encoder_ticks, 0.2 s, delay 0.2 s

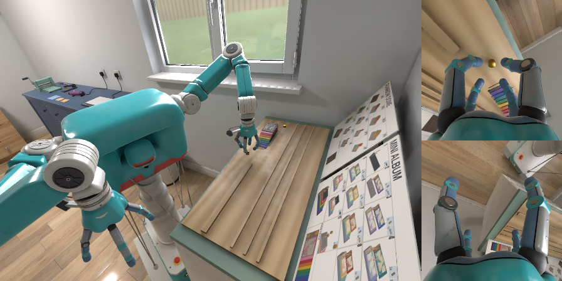R joints 88 46 -47 98 -84 115 162, 456 -163 208, -1 -1 -100, 0 100 -1, 126, tips 0 -73 123, 72 0 123, 0 72 123, -72 0 123. L joints 15 119 -26 137 102 -61 69, 278 423 52, -1 0 -100, -87 -50 1, 46, tips 0 30 123, 30 0 123, 0 -30 123, -30 0 123. Torso joints 324. Base. Camera 814 -109 611, -70 44 -56, 60 79 -13
3046,2569,1517,3160,1092,3356,3887,126,0,-73,123,72,0,123,0,72,123,-72,0,123,2223,3403,1754,3605,3206,1358,2830,46,0,30,123,30,0,123,0,-30,123,-30,0,123,324,0,0,2048

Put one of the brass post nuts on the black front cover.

3046,2569,1517,3160,1092,3356,3887,126,0,-73,123,72,0,123,0,72,123,-72,0,123,2221,3392,1763,3607,3199,1348,2860,46,0,30,123,30,0,123,0,-29,123,-30,0,123,324,0,0,2048
